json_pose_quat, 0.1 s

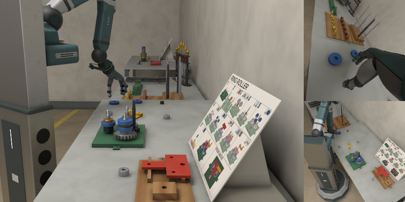R 417 -48 73, -1 0 -100, 99 -17 -1, 69, tips 15 5 125, 24 88 125, 7 89 125. Base. Camera -822 -1212 437, 78 58 -23, 60 -80 1
{"arm": {"position": [0.417, -0.048, 0.073], "rotation": [0.002, -0.764, -0.646, 0.006], "gripper": 0.069, "thumb": [0.015, 0.005, 0.125], "index": [0.024, 0.088, 0.125], "middle": [0.007, 0.089, 0.125]}, "base": [0.000, 0.000, 0.000]}

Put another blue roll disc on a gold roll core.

{"arm": {"position": [0.442, -0.008, 0.062], "rotation": [-0.001, -0.729, -0.685, 0.002], "thumb": [0.015, 0.004, 0.125]}}
